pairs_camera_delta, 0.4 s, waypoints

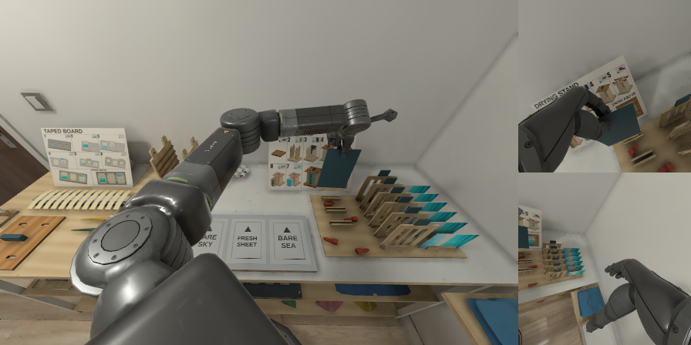R 493 -26 85, 0 75 67, 71 -47 52, 96, tips 15 -12 123, 21 106 124, 4 106 125, -13 107 122, -28 104 102. L 322 -78 661, 25 73 64, -4 67 -74, 1, tips 15 -38 124, 24 -54 126, 7 -54 125, -9 -41 57, -22 -42 52. Base. Head 46 42. Camera 668, 0 -75 -67

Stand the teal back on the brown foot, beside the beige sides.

R: position x=-2 y=-1 z=+0 thumb thumb_x=+0 thumb_y=+0 thumb_z=+0 | L: position x=-35 y=-29 z=-14 rotation rx=+0.0 ry=+2.0 rz=+2.3 grip=-1 thumb thumb_x=+2 thumb_y=-14 thumb_z=-5 index index_x=-2 index_y=+8 index_z=-3 middle middle_x=-1 middle_y=+7 middle_z=-3 ring ring_x=-1 ring_y=-1 ring_z=-1 little little_x=+0 little_y=+0 little_z=+0 | base forward=+0 left=+0 turn_left=+0.0 | head pan=-0.1 tilt=+0.0
